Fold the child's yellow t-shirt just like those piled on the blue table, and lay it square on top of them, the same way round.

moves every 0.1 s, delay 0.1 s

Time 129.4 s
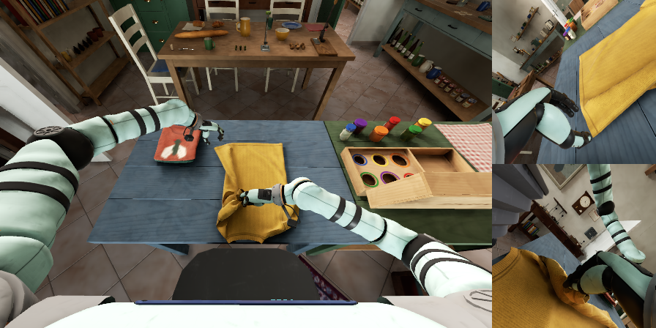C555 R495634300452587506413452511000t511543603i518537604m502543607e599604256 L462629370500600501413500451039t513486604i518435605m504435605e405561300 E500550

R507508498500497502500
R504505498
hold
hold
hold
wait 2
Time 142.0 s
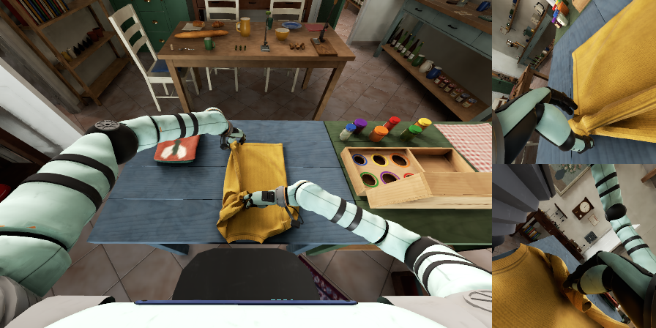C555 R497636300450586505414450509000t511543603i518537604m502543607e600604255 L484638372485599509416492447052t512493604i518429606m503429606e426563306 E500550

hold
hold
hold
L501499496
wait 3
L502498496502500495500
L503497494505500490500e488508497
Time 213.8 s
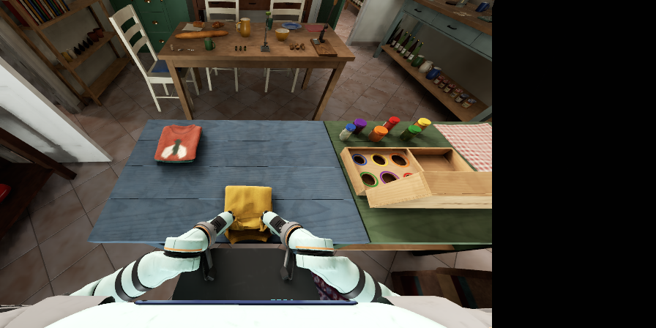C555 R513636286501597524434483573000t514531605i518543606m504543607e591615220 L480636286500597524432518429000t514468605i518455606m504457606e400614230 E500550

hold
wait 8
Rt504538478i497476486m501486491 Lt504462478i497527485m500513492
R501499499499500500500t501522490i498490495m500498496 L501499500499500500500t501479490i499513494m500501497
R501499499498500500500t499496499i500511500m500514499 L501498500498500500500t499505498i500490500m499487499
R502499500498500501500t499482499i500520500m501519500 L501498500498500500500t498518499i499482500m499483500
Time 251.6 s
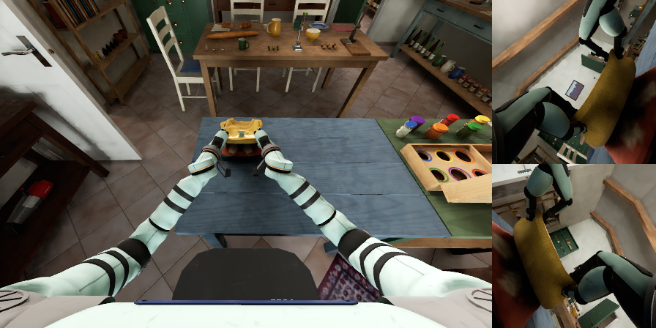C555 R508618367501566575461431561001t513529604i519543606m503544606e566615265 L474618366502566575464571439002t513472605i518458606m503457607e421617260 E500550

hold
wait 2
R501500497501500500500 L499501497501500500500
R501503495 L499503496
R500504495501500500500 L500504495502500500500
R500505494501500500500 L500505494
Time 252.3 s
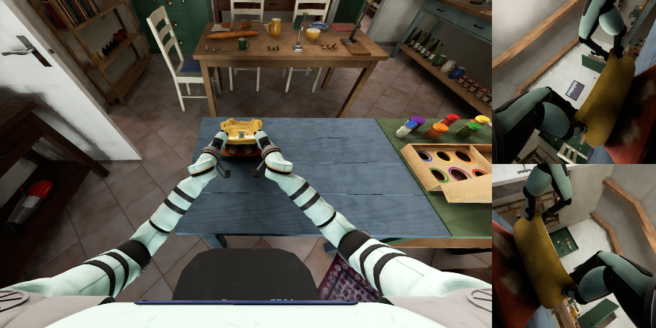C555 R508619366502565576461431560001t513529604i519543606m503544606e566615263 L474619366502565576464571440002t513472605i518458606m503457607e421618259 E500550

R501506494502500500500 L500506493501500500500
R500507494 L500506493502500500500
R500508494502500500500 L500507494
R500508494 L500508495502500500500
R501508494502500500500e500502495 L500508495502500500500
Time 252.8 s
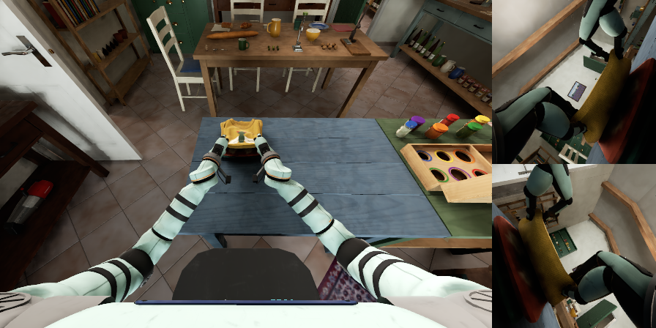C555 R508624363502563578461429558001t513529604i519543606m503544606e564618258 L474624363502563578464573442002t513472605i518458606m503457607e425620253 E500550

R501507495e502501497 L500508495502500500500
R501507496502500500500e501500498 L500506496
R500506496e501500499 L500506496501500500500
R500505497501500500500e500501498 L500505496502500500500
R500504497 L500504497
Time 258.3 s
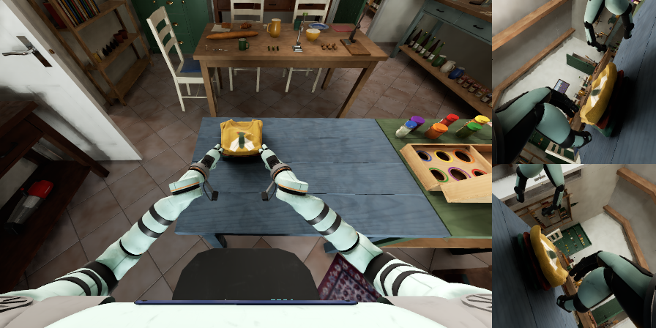C555 R514621342501578562457444571037t513515604i518564605m504564605e578617252 L468621343502578563455557431037t513486604i518436605m504436605e405616249 E500550

R505488494494499499500 L495489494494502502500
R502493496 L497493496
R500497498
hold
hold
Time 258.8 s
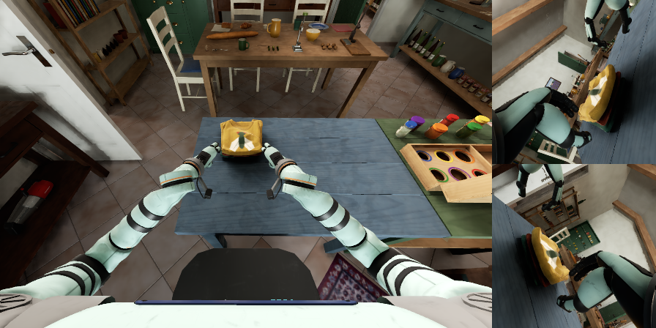C555 R515617340502583556455451574037t513515604i518564605m504564605e580615254 L466617341501583556452550428037t513486604i518436605m504436605e401613252 E500550

R503499505499500501500 L498499505499499500500
R505499510498501501500t500505500i500497500m500499500 L495498510498498499500t500495500i500503500m500502500
R505498513498502501500t500501500i500499500 L494498513498498498500t500499500i500501500m500501500
R505498515498503502500t500507500i500496500m500498500 L494499515497498498500t500493499i500504500m500502500
R506499516497503502500t500498500i500501500m500499500 L494498517497497498500t500501500i500499500m500499500
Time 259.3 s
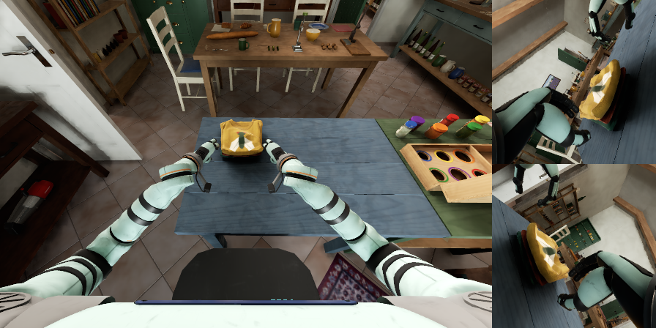C555 R518617345501585553458453577033t513518604i518562605m504563605e580614258 L463617347501585553455548425033t513483604i518438605m504437605e402612256 E500550

R506498518497503502500t500498500i500501500 L493498518497497499500i500499500
R506498519497503502500 L493498519497497498500m500499500
R506497520497503502500 L493498520497496498500
R506498521497504502500 L494498521496496498500
R505498523496504502500 L494497522496496498500
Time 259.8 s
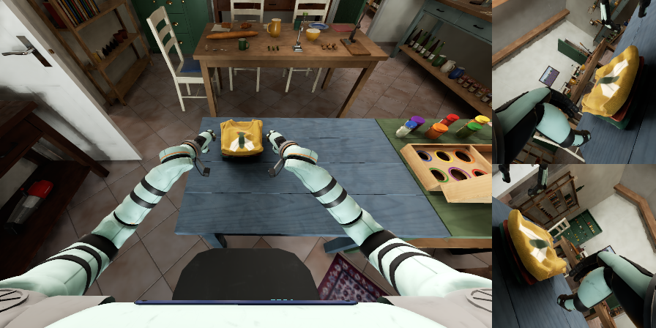C555 R521617355501588548464456582034t513516604i518563605m504563605e578612264 L460617357501588548461544419035t513484604i518437605m504436605e403610263 E500550

R504497524496504503500e495490520 L495498522496495498500
R505497524496505503500 L496498523496495498500
R505498525496505502500 L497498524496495498500
R503499525496505502500 L497499525496494498500
R502500527496505502500 L498500526495494498500
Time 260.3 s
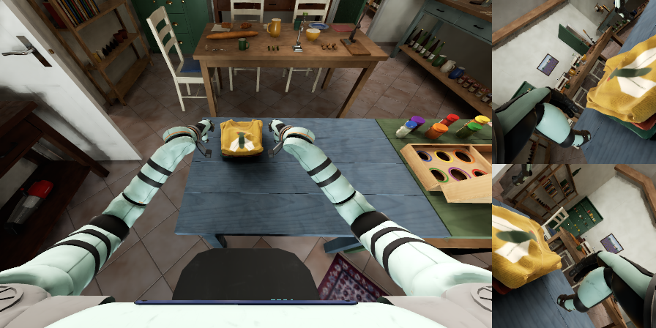C555 R523618369501592540473462588035t513516604i518563605m504563605e574607274 L458618370501592540471538412035t513484604i518437605m504436605e408606273 E500550

R501502530495506502500 L499503527495493497500
R500505530495507503500 L500505528495493497500
R499506529495507503500 L500506528495493498500
R498507527495506502500 L500507526495493498500
R498508524496506501500 L501508523495493498500
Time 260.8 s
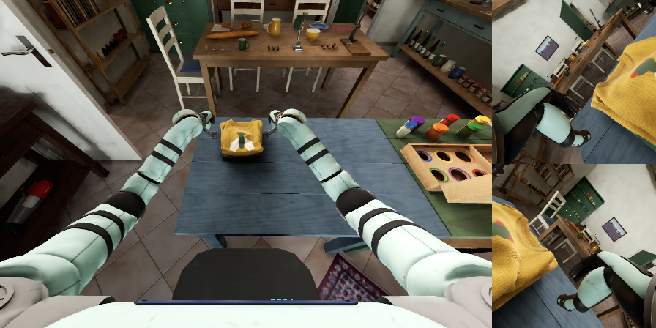C555 R523621386500595530486470594035t513516604i518563605m504563605e565599286 L457621386501595530484530406035t513484604i518437605m504436605e417600285 E500550

R498508519496505501500 L501508518496494499500
R498508514497504501500 L501508513497496500500
R497508509498503501500 L501507509498497500500
R497508506498502501500 L501507505499497500500
R498507504499502500500 L501508503499498499500
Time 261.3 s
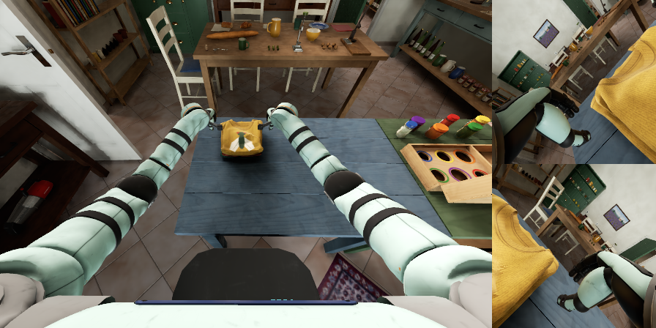C555 R522627395500597523494477597035t513516604i518563605m504563605e556591294 L458627394500597523493523403035t513484604i518437605m504436605e426593293 E500550

R498507502499502500500 L502508503499499500500
R498508501 L502508502499499500500
R498507501499501500500 L502507500499499500500
R498505500 L502506499499499500500
R499504499 L502505499
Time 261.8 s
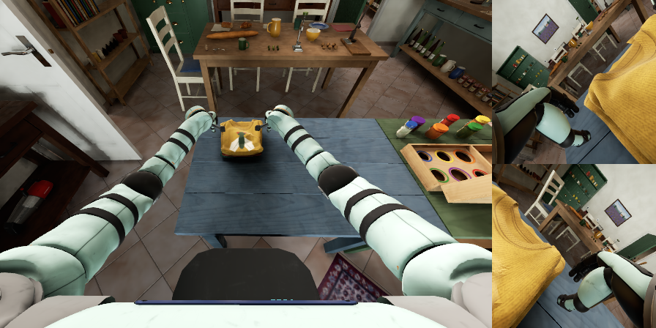C555 R521632397500598521497479598035t513516604i518563605m504563605e552588296 L459632396500598521495521402035t513484604i518437605m504436605e429591295 E500550

R500502499 L502502499
hold
hold
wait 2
R499498498 L501498498
R498498498 L502498498
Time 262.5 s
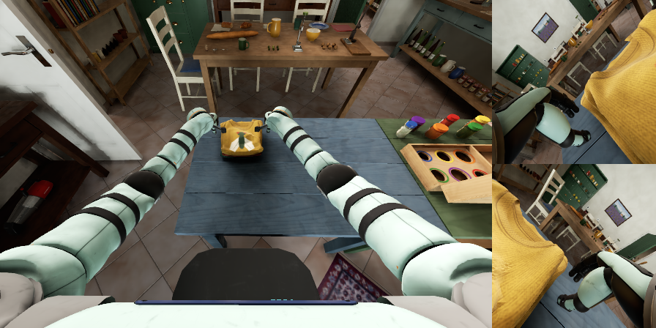C555 R521634397500598521497479598035t513516604i518563605m504563605e551588297 L459634396500598520496520402035t513484604i518437605m504436605e430591295 E500550

R497498498 L503498498
R497498498 L503498498
R497498498 L503498498
R496498498 L504498498
R496498498 L504498498
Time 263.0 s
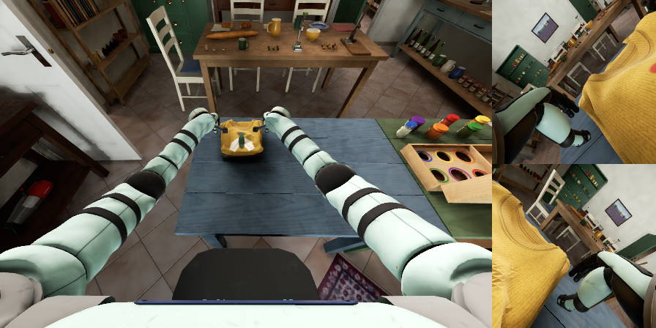C555 R519634397500598521497479598035t513516604i518563605m504563605e550587297 L461634396500598520496520402035t513484604i518437605m504436605e431591295 E500550

R496498498 L504498498
R496498498500501500500 L505498497
R496499498 L505498497
R496499498 L504498498
R496498498 L504498498
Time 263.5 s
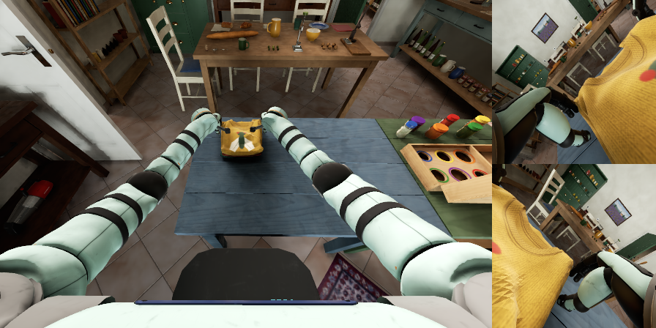C555 R516634397500598521497479598035t513516604i518563605m504563605e547586297 L463634395500598520496520402035t513484604i518437605m504436605e433591295 E500550

R496498497 L504498498
R496498497 L504498498
R497498498 L504498497
R497498498 L503498497501500500500
R497498498 L502498498
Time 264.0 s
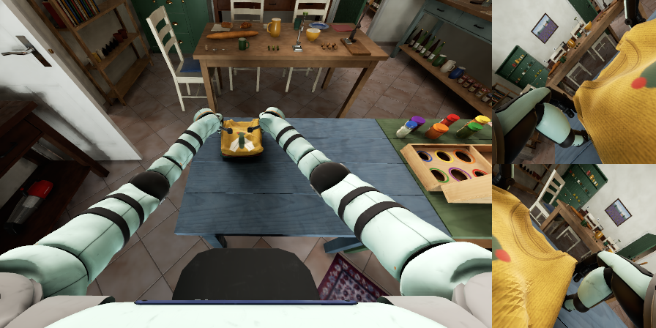C555 R514634396500598521497479598035t513516604i518563605m504563605e546586297 L465634395500598521496521402035t513484604i518437605m504436605e434592295 E500550

L502498498
R499498498
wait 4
Rt502499500
R500498497
hold
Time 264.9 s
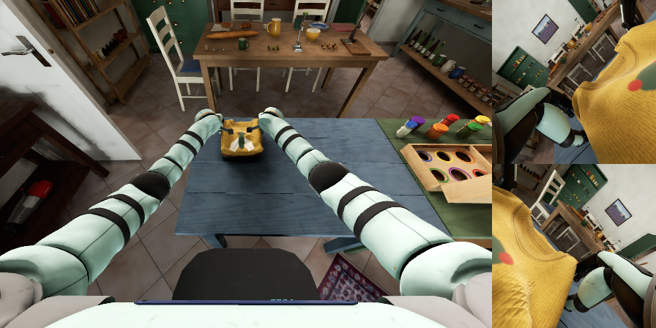C555 R513634396500598521497479598035t512516604i518563605m504563605e545586297 L466634395500598521496521402035t513484604i518437605m504436605e434592295 E500550

Rt502500501
R500498498
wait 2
R502498498t501493500i500505500m500506500 L498498499t500506500i500495500m500495500
R505498498t501486499i500511500m500511500 L495498500t500512500i500489500m500489500
R507498499t501479498i500516500m500516500 L493498499t500516500i500484500m500485500
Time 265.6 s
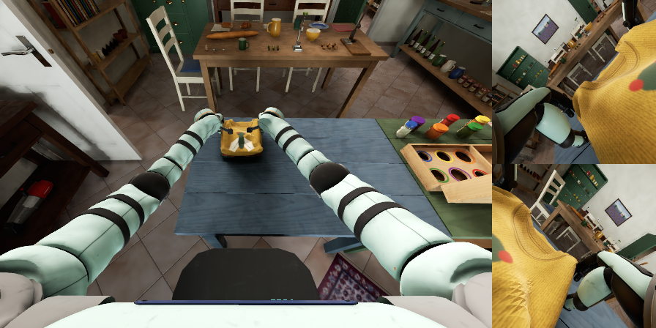C555 R514634396500598521497479598040t513513605i518566605m504566605e546586297 L465634395500598521496521402040t513487605i518434605m504434605e434592295 E500550

R508498499t500481499i500517500m500517500 L492498499t500518500i500483500m500483500
R508497498500499500500t499485499i500516499m500517500 L491498499500501500500t500517499i500487500m500484500
R509497497m500511500 L492497499i500492499
R509497497500499499500 L493496499500501500500i500495499
R509496498500498499500 L492496498e492497502
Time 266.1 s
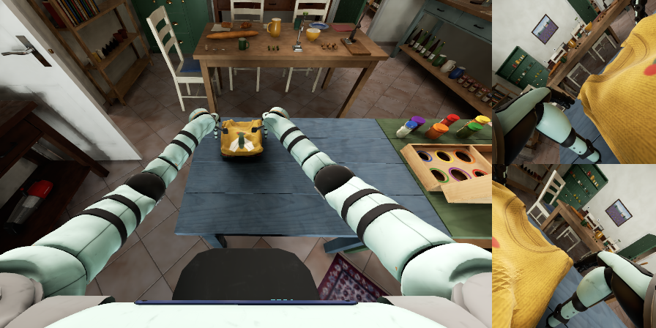C555 R518634396500598521496479598080t513490603i518589604m503589605e549588296 L461634395501598521495521402081t513510603i518413605m503411606e431592294 E500550

R509496498 L492497497500501500500
R508496497500498500500 L494497497500502500500
R508494495501498500500 L495494496500503500500
R508492493501497500500 L495492493500503501500
R507489489501496499500e516506495 L495489489501503501500
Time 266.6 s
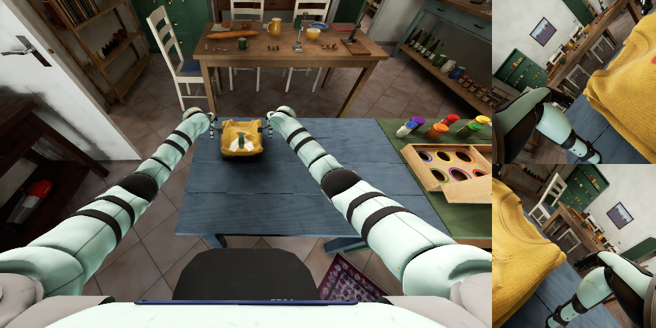C555 R523632395500598521492479597080t513489603i518589604m503590605e554590295 L457632394501598521491521403081t513511603i518410604m503411605e426592294 E500550

R506485484501495499500 L495485485501504501500
R505483479501495499500 L494483481501506501500
R505481477501494499500 L494481479501506501500
R505481475501494498500 L495480477501506501500
R505481474500494498500 L495481475501506501500
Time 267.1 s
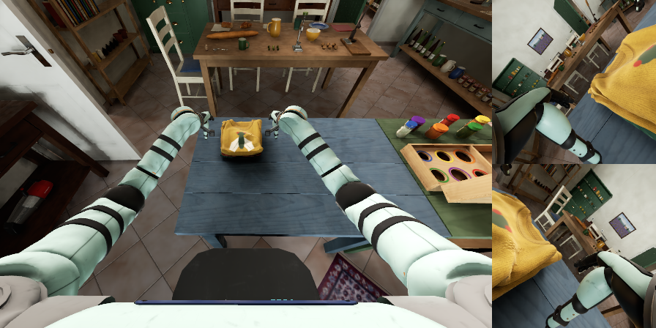C555 R526622384501597524481477595080t513489603i518589604m503590605e567598287 L454623384501597523480523405081t513511603i518410604m503411605e415598286 E500550

R504482474500494499500 L496482475501506501500
R504484474500495499500 L496484476500506501500
R503486474500496499500 L497485476500505501500
R503487474500496499500 L497487475500504501500
R503487473499496499500 L497488474499504501500
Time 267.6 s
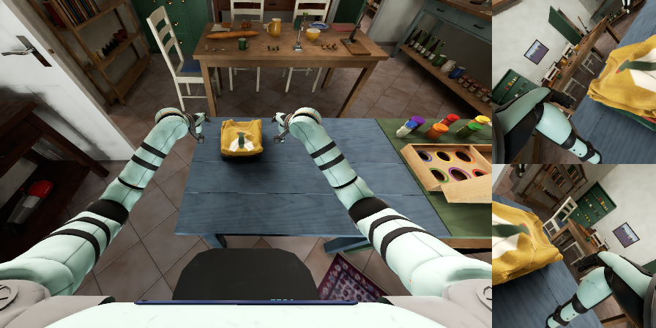C555 R528614370501597525471476593080t513489603i518589604m503590605e574603280 L452615370501597525471524408081t513511603i518410604m503411605e406601279 E500550

R503488473499497499500 L498488473499504501500
R503489472499497500500 L498489473500504501500
R502490472500497500500e511504489 L498489473500504501500
R501490472500498499500 L498490473499503501500
R501491473499498499500 L499491474499503501500
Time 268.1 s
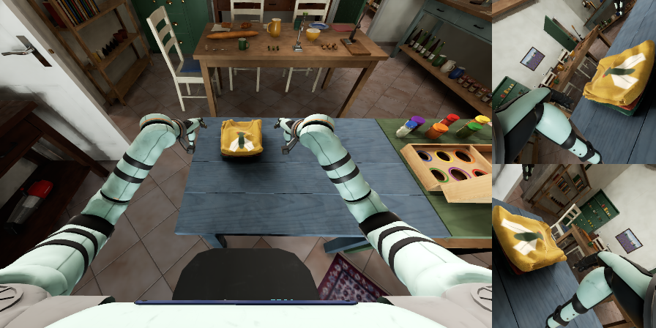C555 R529609354501597525466477591080t513489603i518589604m503590605e580606273 L450609356501597525463523410081t513511603i518410604m503411605e399602272 E500550

R501492474499498500500 L499492475499503501500
R501492475499498500500 L499492476499503500500
R501493476499498499500 L499493477500502500500
R501494478 L499493479500502501500
R501495480500499500500 L499494481
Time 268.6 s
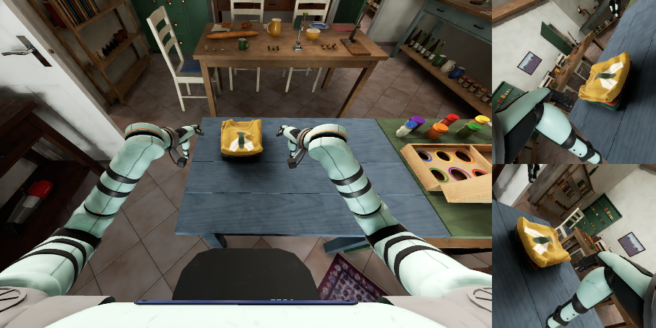C555 R529606341501597524462478590080t513489603i518589604m503590605e583608267 L450605343501597525459523412081t513511603i518410604m503411605e394603266 E500550

R500495483 L500495483499501500500
R500496489 L500497490
hold
L501499499
L501499499500501500500
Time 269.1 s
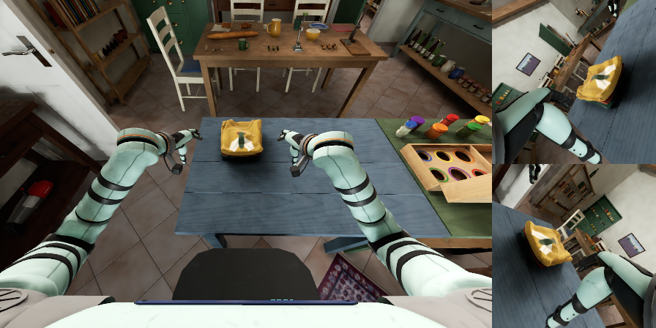C555 R529604337500597524462478590080t513489603i518589604m503590605e584609265 L449605339501597524458522412081t513511603i518410604m503411605e392603264 E500550

hold
hold
hold
hold
hold
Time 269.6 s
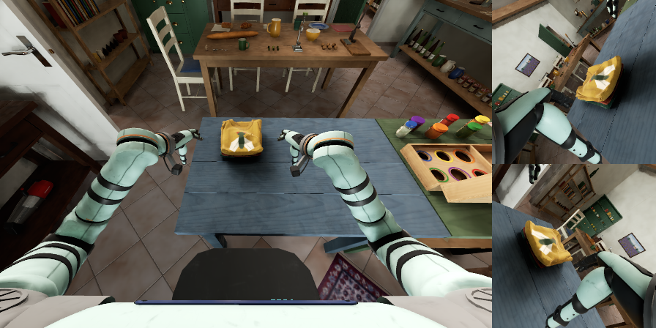C555 R529604337500597524462478590080t513489603i518589604m503590605e584609265 L449605339501597524457522412081t513511603i518410604m503411605e392603264 E500550

hold
hold
hold
